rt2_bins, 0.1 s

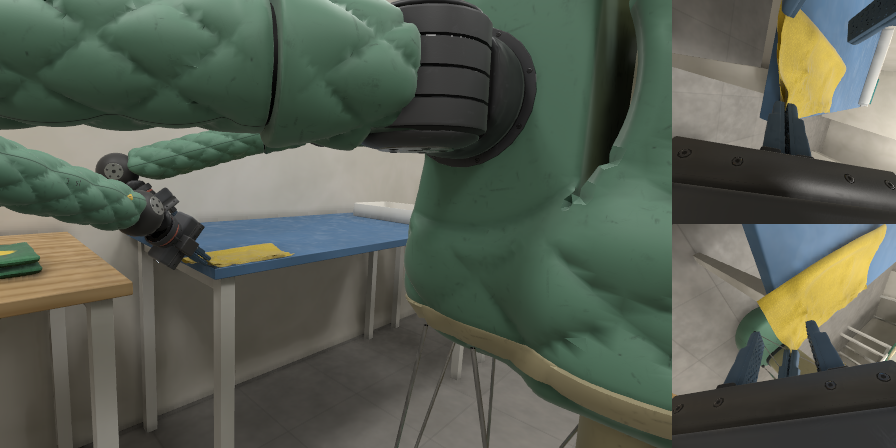R 769 208 853, -32 -55 -77, -1 -81 59, 49. L 680 192 822, 31 -75 -58, -1 -61 79, 2. Base. Camera -145 581 1040, 70 -70 -14, -70 -71 4

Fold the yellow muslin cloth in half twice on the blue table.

0 128 128 128 128 128 128 141 127 126 128 128 128 128 247 128 128 128
